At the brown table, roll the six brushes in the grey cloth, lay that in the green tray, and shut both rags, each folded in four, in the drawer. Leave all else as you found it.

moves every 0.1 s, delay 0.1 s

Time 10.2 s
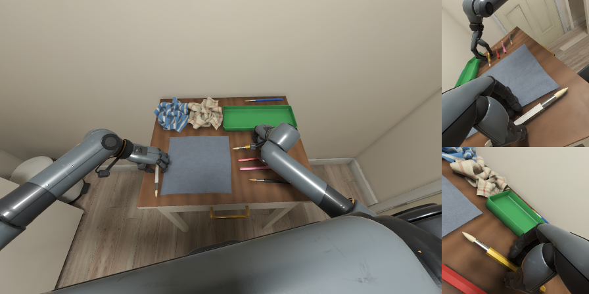C556 R538654357500600502486498599026t517525624i525568625m506568625r486568621e594609258 L439654328502600501401502484025t517474624i525432625m506432624r486432621e385587245 E487556

R500501500 L500501500
R500501500
R500502499 L500501500
L500501500
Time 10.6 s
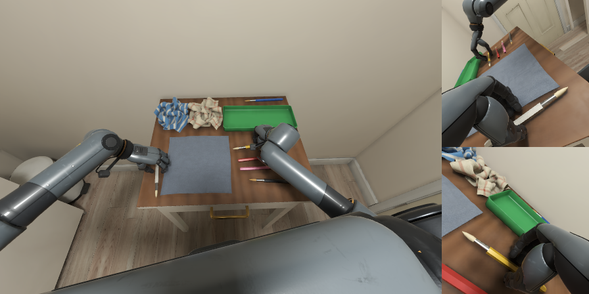C556 R538654357500600502486498599026t517525624i525568625m506568625r486568621e594609258 L439654328502600501401502484025t517474624i525432625m506432624r486432621e385588245 E487556

R500501500 L500501500
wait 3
R500500500
R500501500 L500501499
hold
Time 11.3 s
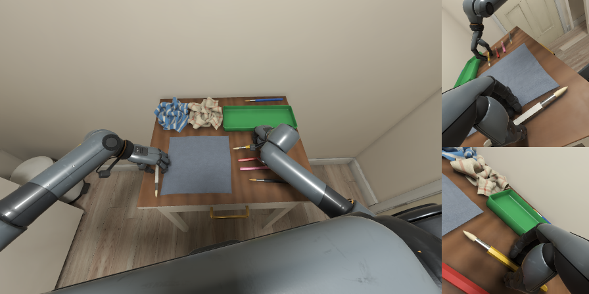C556 R538655357500600502486498599026t517525624i525568625m506568625r486568621e594609258 L439654328502600501401502484025t517474624i525432625m506432624r486432621e385588245 E487556

R500502500 L500501500
L500502500
hold
R500501500 L500501500
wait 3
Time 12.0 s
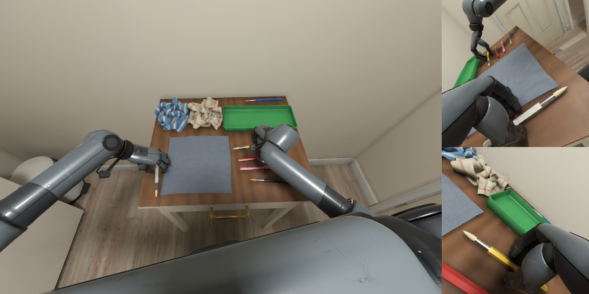C556 R538655357500600502486498599026t517525624i525568625m506568625r486568621e594609258 L439655328502600501401502484025t517474624i525432625m506432624r486432621e385588245 E487556

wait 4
Rt500505500i500496500m500494500r500495500 Lt500495500i499506500m500504500r500505500
hold
Rt500505500i500495500m500494500r500494500 Lt500494500i499506500m500504501r500505500
Rt500505500i500495500m500494500r500494500 Lt500495500i499506500m500504501r500505500
Rt500505500i500495500m500494500r500494500 Lt500494500i499506500m500505500r500505500
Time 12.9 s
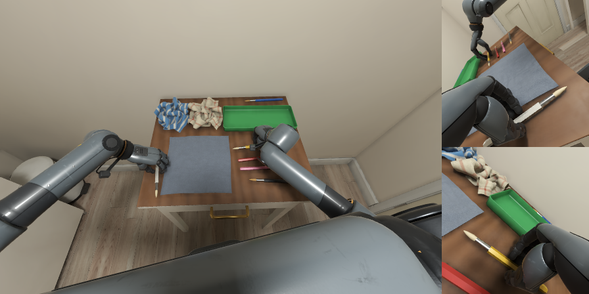C556 R538655357500600502486498599017t517529624i525563625m506562625r486562621e594609258 L439655328502600501401502484015t516470624i525439625m506436625r486437621e385588246 E487556

Rt500506500i500495500m500494500r501494500 Lt500494500i499506500m500506500r500505500
Rt500506500i500495500m500494500r501494500 L500500501t500493499i500505499m500506499r500505500
Rt500502499i500495500m500499499r501494500 Lt501498499i500501499m500506500r500505500
R501501501 L500501501t501496499i500504499m500501500r501506500
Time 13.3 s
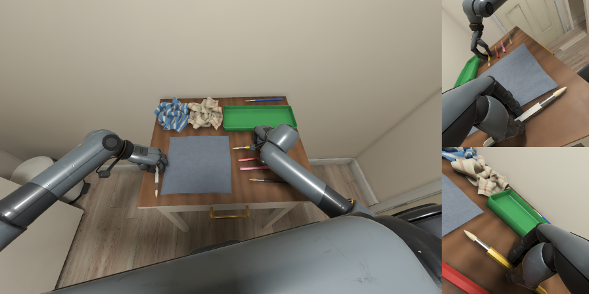C556 R538655357500600502486498599008t516532624i524558625m506556626r487555621e594609259 L439654328502600501401502484008t516467625i524443626m506442625r487443621e385588246 E487556

R501500500t501508498i500498499m500497498r500496500 Lt501491498i499506499m500501499r501506500
Rt501512497i500498498m500496499r500498499 Lt501489497i499506498r500502499
R500501500t501511498r500498499 Lt501489497m500501499r500503499
Rt501509498i500497499m500497499r500497499 L500501500
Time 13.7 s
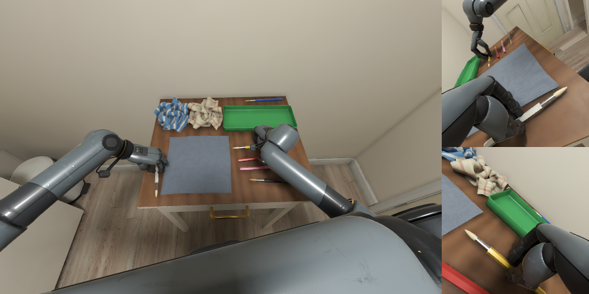C556 R538654357500600503486497599004t517535624i524556624m506555625r487552622e594609258 L439654328502600501401502484006t516467624i524445625m506444624r487446622e385588246 E487556

Rt501507498r500498499 Lr500503499
Rm500496498
R500501500 L500501500
hold
L500500500
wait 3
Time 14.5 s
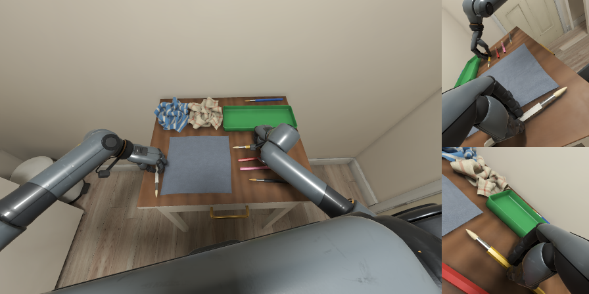C556 R538654357500600503486497599004t517535624i524556624m506554624r487551621e594609258 L439654328502600501401502484004t516466624i524445625m506444624r487447622e385588245 E487556

R500499500 L500499500
R500497500 L500497500
R500495500 L500495500r500503498
R500493500t500504499 L500494500t500495499m500501500r500503499
R499493501t500503499m500499500r500501500 L501493501t500497499i500503499r500501500
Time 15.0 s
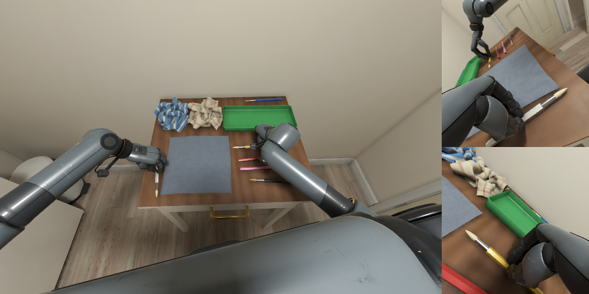C556 R538653357500600502486498599000t517540622i524554624m506553623r487550620e594609258 L439653328502600501401502484000t517460622i524447624m506444624r487449621e384587245 E487556

R499493501t500503499i500499499 L501493501t501496499r500499500
R500495500t500497502i500500501m500501502 L500495500t501495498i500504499m500501499r500499500
Rt500500502i500498501m500499501 Lt501494498i500505499
Lt501494498m500501499
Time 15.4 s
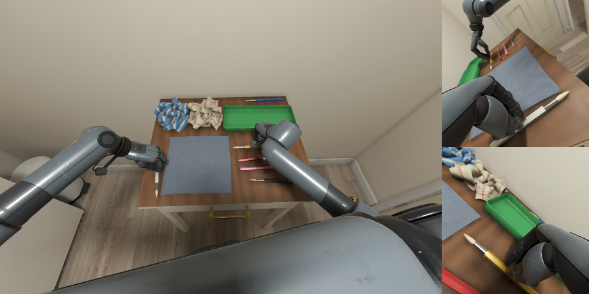C556 R538650357500600502486498599000t517541622i524554624m506552624r487551620e594609259 L439650328502600501401502484000t517459622i524448624m506445624r487450620e384586245 E487556

Rt500501500i500499500 Lm500501500
Rt500506498i500496499m500498499 Lt501497499i500501499m500501499
Rt501510497i499494498m500497499 Lt500510503i501486503m500507492r500504497
Rt501511496i499493497 Lt499527505i503468504m500514475r501514481
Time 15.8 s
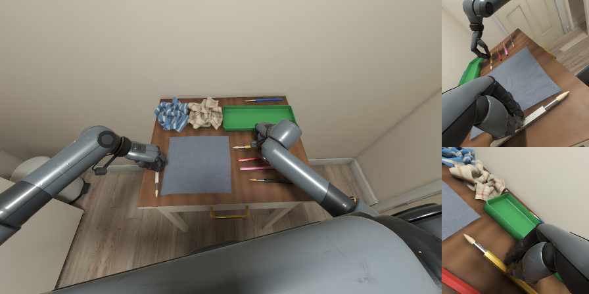C556 R538650357500600502486498599000t517541624i524553625m506551624r487551620e594609259 L439650328502600501401502484000t516458622i524448624m506447623r487450620e384586245 E487556

Lt499540503i504457501m500510461r501515461
Lt501538498i503468498m500503467r499504455
Lt501529495i502478495m500496479r499497471
Rt501508497i500495498
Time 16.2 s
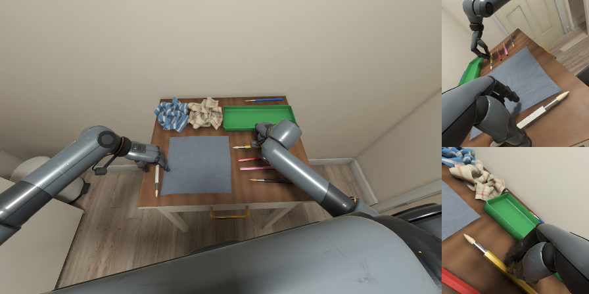C556 R538650357500600502486498599000t517542623i524552624m506550625r487551620e594609259 L439650328502600501401502484047t516496626i528405627m506459584r488465580e384586245 E487556

Lr500498497
Lt500503499r500498498
Rt501506497i500498499m500497498
Rt500495501i501511503m500493492r500498498
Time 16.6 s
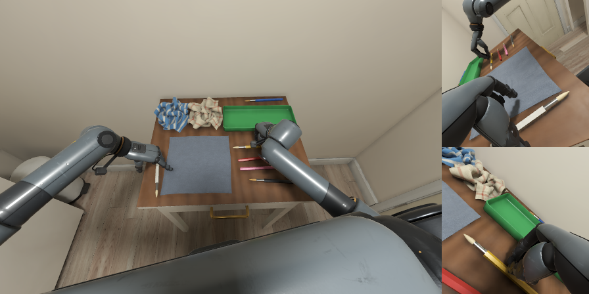C556 R538650357500600502486498599000t517542623i524552624m506550625r487551620e594609259 L439650328502600501401502484068t517512622i529399625m506456575r487460568e384586245 E487556

Rt499475503i503529504m500488477r501488486
Rt497460502i504542501m500491461r501484465
Rt498461500i504538497m500500461r500491457
Rt502470497i503525495r499501467
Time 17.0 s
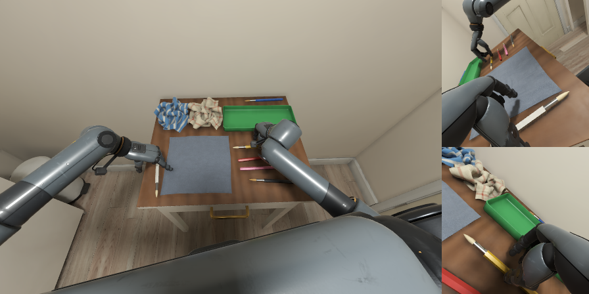C556 R538650357500600502486498599023t515520626i527581629m506538598r488537602e594609259 L439650328502600501401502484069t517513622i529399625m506456575r487460567e384586245 E487556

Rt502481496
Rt501489497m500501498
Ri500501500r500502497
Rt500509501i499496501 Lt500496501i500502500
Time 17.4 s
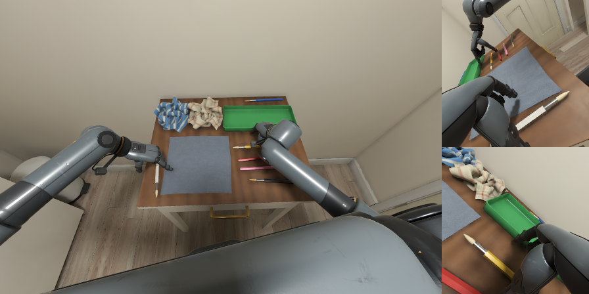C556 R538650357500600502486498599070t516488622i529606624m506543575r487538569e594609259 L439650328502600501401502484069t517513622i529399625m506456575r487460567e384586245 E487556

Rt500512502i499490502 Lt500491502i499508500
Rt501511501i499486501 Lt500487501i499510499
Rt500509498i499488497 Lt500486497
Rt500510492i499490493 Lt500489493i499507492
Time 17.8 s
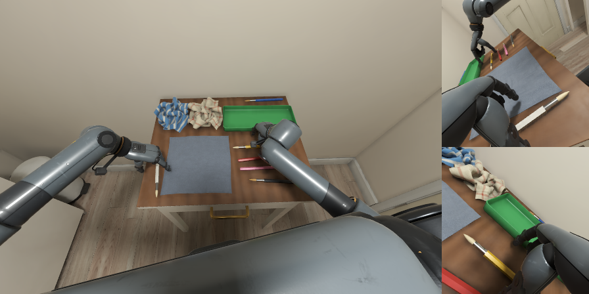C556 R538650357500600502486498599054t517498624i528595625m506543575r487540567e594609259 L439650328502600501401502484055t517504624i528408626m506456575r487460567e384586245 E487556

Rt500513485i499489487 Lt500489487i499511486
Rt500511486i499489487 Lt500489487i499511486
Rt500510492i499490492 Lt500489491i499510491
Rt500510497i499490497 Lt500490496i499510497
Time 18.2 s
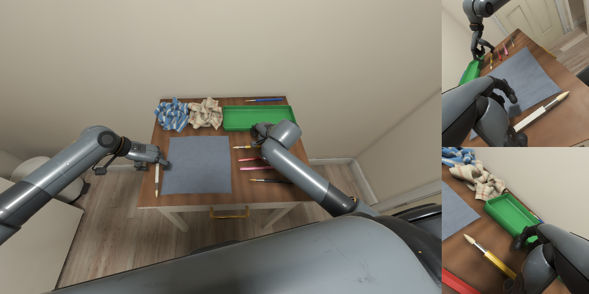C556 R538650357500600502486498599033t517512613i527580615m506543575r487540567e594609259 L439650328502600501401502484034t517489614i527420614m506456575r487460567e384586245 E487556

Rt500505499i499494499 Lt500494499i499505500
Ri499494500 Li499505500
Rt500501500i500497500 Li499504500
Lt500499500
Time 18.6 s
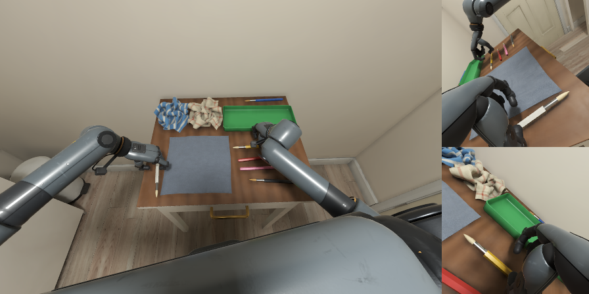C556 R538650357500600502486498599018t517522607i526569609m506543575r487540567e594609259 L439650328502600501401502484018t517478608i526430609m506456575r487460567e384586245 E487556

Rt500503500 Lt500498500
Rt501500500i500498499r500500499 Lt500501500i500501500
Rt501502499i500496498m500500498r500500498 Lt501498499i500503499m500500498r500500498
Rt500502500i500499500m500501500r500501500 Lt500498500i500499500m500501500r500500499
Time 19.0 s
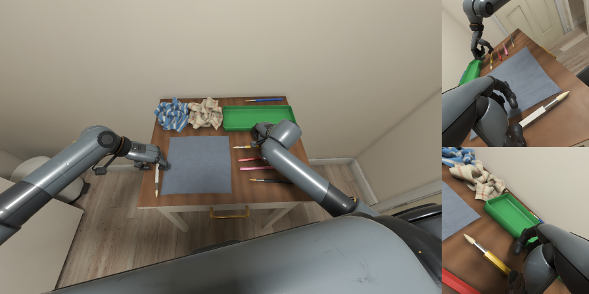C556 R538650357500600502486498599014t518524607i526566609m506544575r487540567e594609259 L439650328502600501401502484015t517477608i526434609m506456575r487460567e384586245 E487556

Ri500499500m500500499r500501500 Li500501499m500501500
Ri500502501m500500501r500500501 Li500498500m500500501r500500501
hold
Li500499501
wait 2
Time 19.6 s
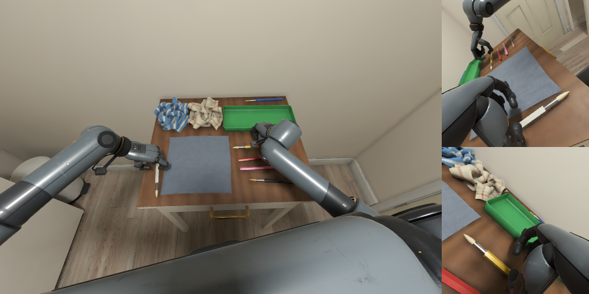C556 R538650357500600502486498599012t517526607i526566609m506544575r487540567e594609259 L439650328502600501401502484013t517474608i526433609m506456575r487460567e384586245 E487556

R500500500500502500500t500501500i500499500 L500500500500499500500t500499500i500501500
R500501500500504500500 L500501500500497500500
R499502499499506500500 L500503500500495500500
R499503499499508500500 L500503499500494500500
R499504499499509500500 L500504499500493500500
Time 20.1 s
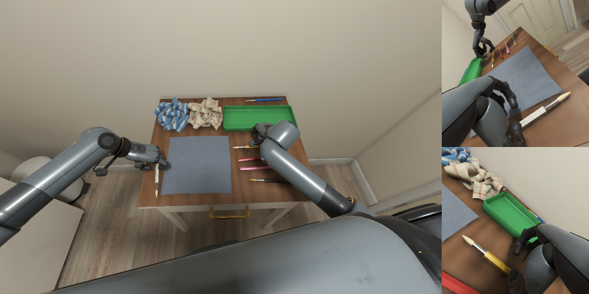C556 R538650357500600502491498600011t518527607i526565609m506544575r487540567e593610259 L439651328502600501402502480011t517474608i526434609m506456575r487460567e384586244 E487556

R499504499500509500500 L500504500500492500500
R499503500500510500500 L500504500500492500500
R500504499499510500500 L500504499500493500500
R499504499499509500500 L500505500500494501500
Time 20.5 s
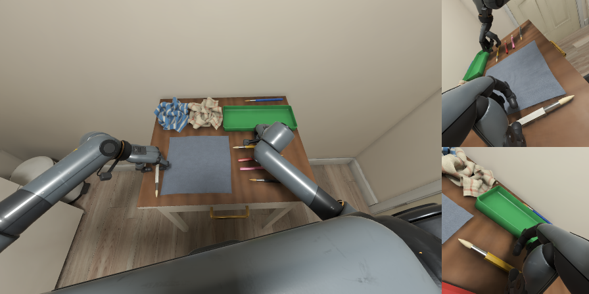C556 R537652357500600501506499600011t518527607i526565609m506544575r487540567e588613258 L439652328502600501405502469011t517473608i526434609m506456575r487460567e383587241 E487556

R499505500499509500500 L500507500500496501500
R500507500 L500508500500498500500
R500509500 L499509500
R500509500 L500508499
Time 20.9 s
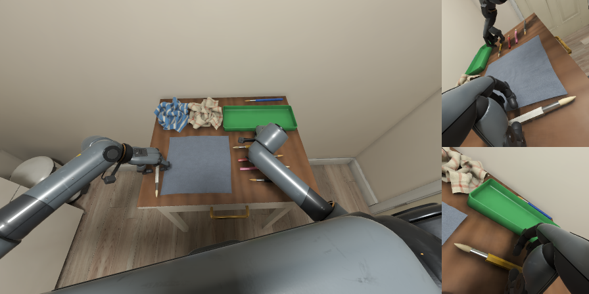C556 R537654357500600500517500598011t518527607i526565609m506544575r487540567e584615258 L439655328502600501407502463011t517473608i526434609m506456575r487460567e384588240 E487556

R500508500 L501506499
R500506499 L500504500
R500503500
L500501500
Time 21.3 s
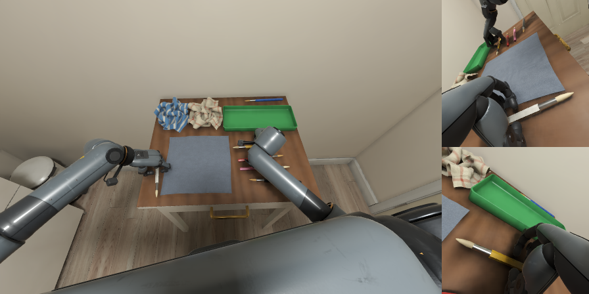C556 R537658357500600500517500599011t518527607i526565609m506544575r487540567e584615257 L439658328502600501407502463011t517473608i526434609m506456575r487460567e385589240 E487556

hold
hold
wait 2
R500501500 L500500500
L500501500
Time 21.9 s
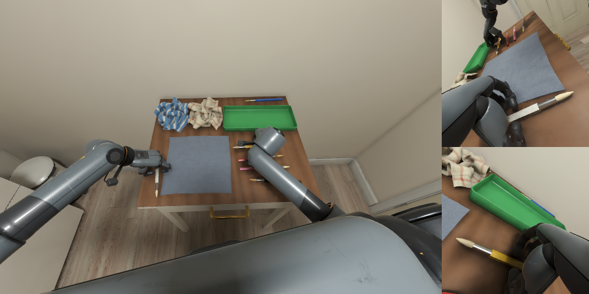C556 R537658357500600500517500599011t518527607i526565609m506544575r487540567e584615257 L439658328502600501407502463011t517473608i526434609m506456575r487460567e385590240 E487556

R500502499
L500501500
R500502500 L500501500
L500502500
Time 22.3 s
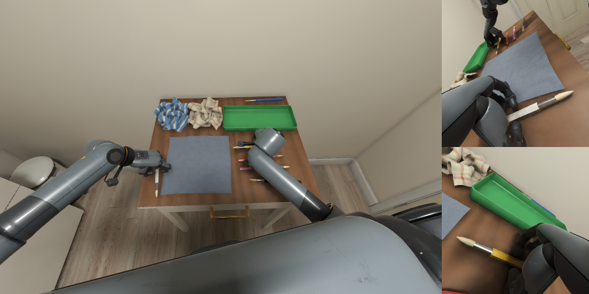C556 R537659357500600500517500599011t518527607i526565609m506544575r487540567e584615257 L439659328502600501407502463011t517473608i526434609m506456575r487460567e385590240 E487556

R500501500
Rt500504500i500495500 Lt500496500i500505500
hold
R500501500t500504500i500495500 Li500505500
R500502500i500495500 Lt500498500i500505500
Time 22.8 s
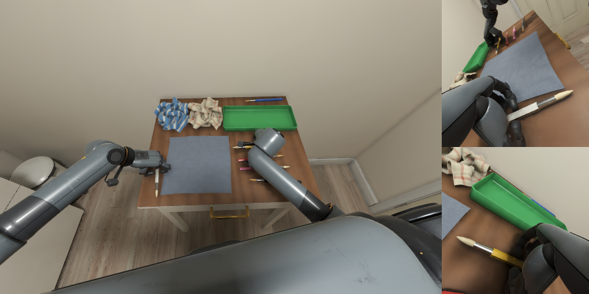C556 R537659357500600500517500599007t518529607i525562609m506544575r487540567e583615257 L439659328502600501407502463007t517471607i525438609m506456575r487460567e385590240 E487556

Rt500502500i500495500 Lt500498500i500505500
R500501500t500502500i500496500 Lt500498500i500505500
Rt500499500i500500499 Lt500502500i500501500
Rt500501499i500498499m500500497r500500497 L500502500t500499499i500502498m500500499r500500499
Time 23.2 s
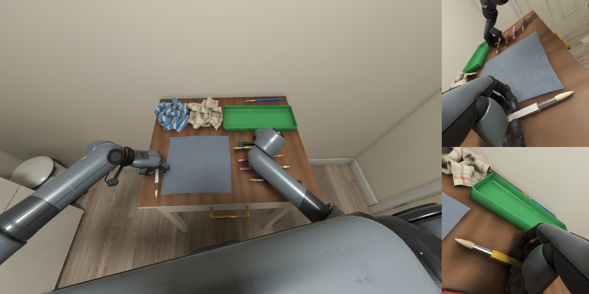C556 R537659357499600500517500599002t518531607i525557609m506544575r487540567e583615257 L439659328502600501407502463003t517469607i525443609m506456575r487460567e385590240 E487556

Ri500498499 Lt501497499i500502498m500500497r500500497
Rt500503499i500496499m500500497r500500497 L500501500
Rm500500497r500500497 Li500503499m500500497r500500497
Rm500500497r500500497 Lt500497499m500500497r500500497
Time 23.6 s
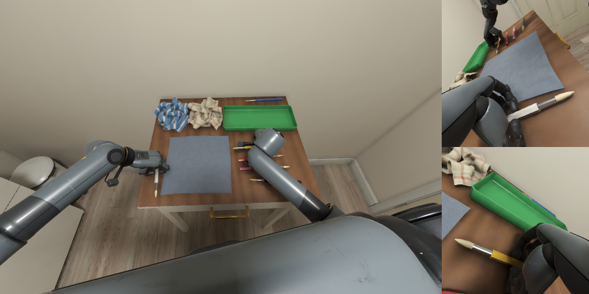C556 R537659357500600500517500599002t517531607i525556608m506544572r487540564e583615257 L439659328502600501407502463002t517469607i525444608m506456572r487460564e385590240 E487556

R500502500t501504499m500500497r500500497 Lm500500497r500500497
Ri500497499m500500497r500500497 Lt500496499i500503499m500500497r500500497
R500501500m500500497r500501498
Lm500500497r500499498
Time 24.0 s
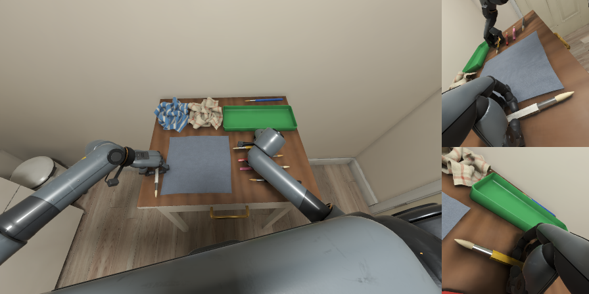C556 R537659357500600500517500599002t517532607i525556608m506544568r487540560e583615257 L439659328502600501407502463001t517468607i525444608m506456569r487460561e385590240 E487556

hold
Rm500501499r500501499
hold
hold
R500500500 L500499500
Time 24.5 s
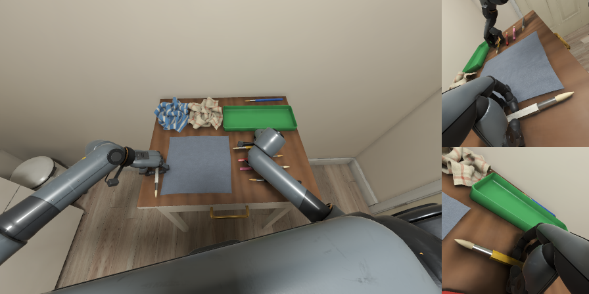C556 R537659357500600500517500599002t517532607i525556608m506545566r487542558e583615257 L439659328502600501407502463001t517468607i525444608m506456566r487459559e385590240 E487556

R500498500 L500497500
R500494500 L500495501
R500492500 L500492501i500504498m500499499r500499499
R500491500i500496498 L500490500i500504499
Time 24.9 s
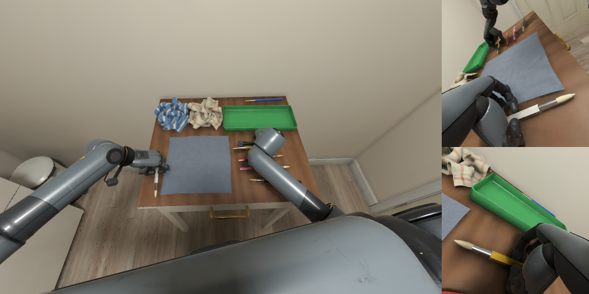C556 R537658357500600500517500599001t518533607i525556608m506545566r487542558e583615257 L439658328502600501407502463000t517467607i525445608m506456566r487459559e385589240 E487556

R500490500 L500490500
R500489500t500503499 L500491500t501496499
R500490500 L500491500i500504498
R500492501 L500492500
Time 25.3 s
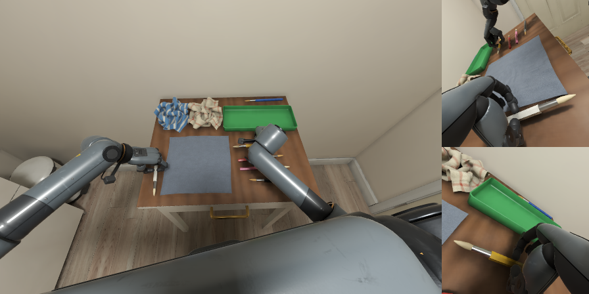C556 R537654357500600500517500599001t517533607i525555608m506545566r487542558e584615258 L439654328502600501407502463001t517467607i525445609m506455565r487458558e384588240 E487556

R501494500 L500493500
R500495500 L500495500
R500497500 L500497500
hold
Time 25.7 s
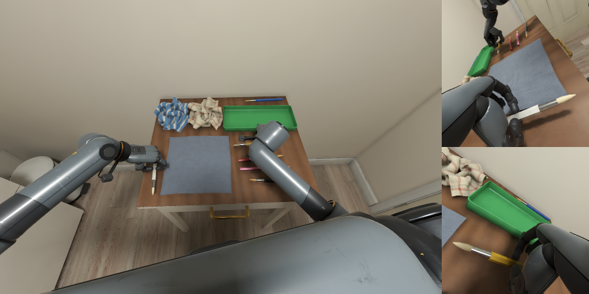C556 R537651357500600500517500599001t517533607i525555608m506545566r487542558e584615258 L439651328502600501407502463000t517467607i525445609m506455565r487458558e383587240 E487556

hold
hold
L502500500500498500500
L503500500500497500500
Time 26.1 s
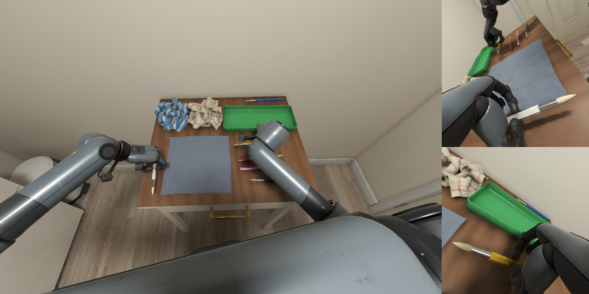C556 R537651357500600500517500599001t517533607i525555608m506545566r487542558e584615258 L439651328502600501407502462000t517467607i525445609m506455565r487458558e383587240 E487556

L505500500500495500500
L507499500500493500500
L509499500500490500500
L510500500500488500500
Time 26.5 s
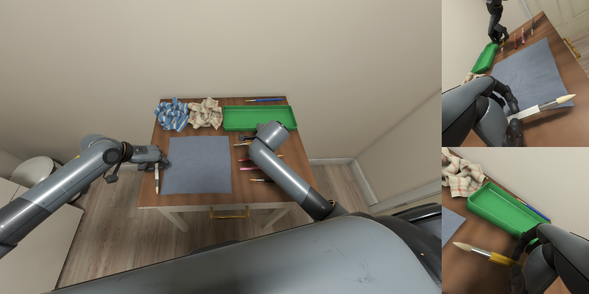C556 R537651357500600500517500599001t517533607i525555608m506545566r487542558e584615258 L442650328501600501411502454000t517467607i525445609m506455565r487458558e383588239 E487556

L511500500500488500500
L512500500500487500500
L512500500500487500500
L512500500500487500500
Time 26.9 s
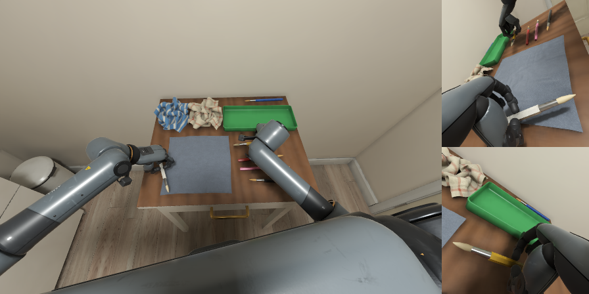C556 R537651357500600500517500599001t517533607i525555608m506545566r487542558e584615258 L447650328502600500422501438000t517467607i525445609m506455565r487458558e385591236 E487556

L512500500500487501500
L511499500500487501500
L511499500500486500500
L511500500500487500500
